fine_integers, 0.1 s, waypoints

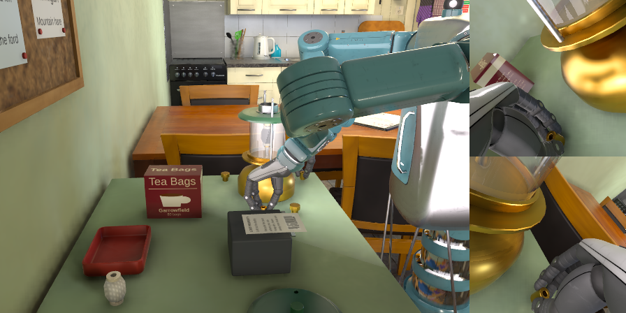R 377 -124 27, 0 -1 -100, 71 -71 0, 7, tips 15 35 123, 24 57 125, 7 58 125. L 449 115 21, 0 0 -100, -100 9 0, 7, tips 15 -36 124, 24 -57 126, 6 -57 125. Base. Camera 312 959 441, 23 -92 -32, -97 -24 0
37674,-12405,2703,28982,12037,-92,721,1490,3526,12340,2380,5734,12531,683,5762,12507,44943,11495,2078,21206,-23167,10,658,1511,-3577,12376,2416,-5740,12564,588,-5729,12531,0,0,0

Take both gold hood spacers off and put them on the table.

37663,-12401,2142,28994,12007,-51,0,1627,4237,12187,2274,5396,12423,656,5344,12330,44913,11471,2002,21199,-23163,7,0,1605,-4438,12101,2305,-5246,12407,566,-5350,12297,-6,10,1
